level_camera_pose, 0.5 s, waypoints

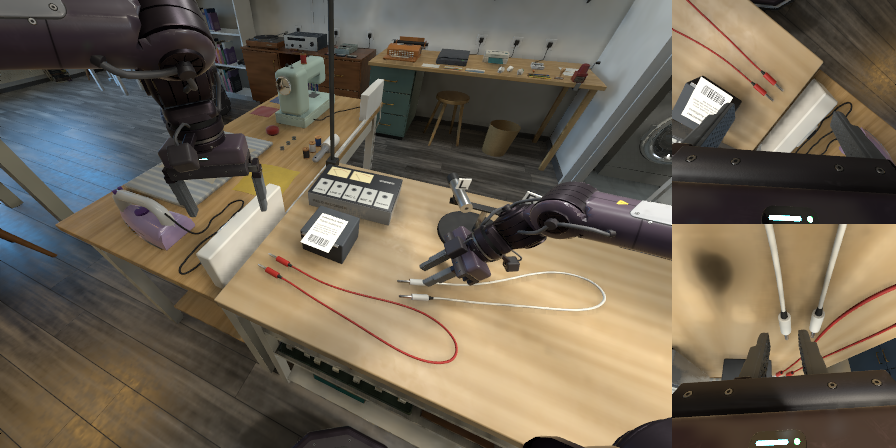R 211 496 333, -61 79 4, -6 0 -100, 32. L -190 293 337, 0 100 0, -99 0 -12, 110. Base. Head -7 45. Camera 537, 0 71 71, 100 0 0
R553624333439579504494500400032 L453573334500600500401500488110 B500500500 E500500

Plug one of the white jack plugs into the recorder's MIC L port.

R550629333439579504494500400032 L452573334500600500401500488110
